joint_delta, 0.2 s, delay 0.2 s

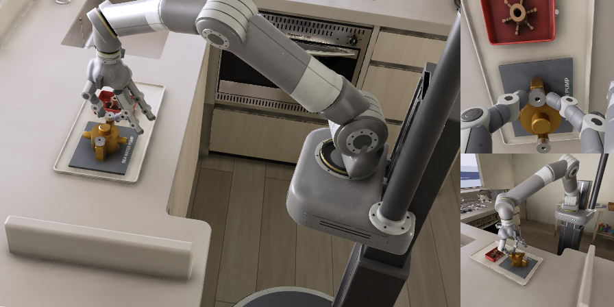R joints -19 50 -39 82 15 70 132, 695 -62 88, 0 0 -100, -100 -3 0, 24, tips 0 -25 175, 30 107 171, 0 23 178, -30 97 177. Torso joints 846. Camera 109 1155 1150, 15 -74 -66, -95 -29 11

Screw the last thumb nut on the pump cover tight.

R570456619499395473086501t500499500i500504497m500501499r500509494
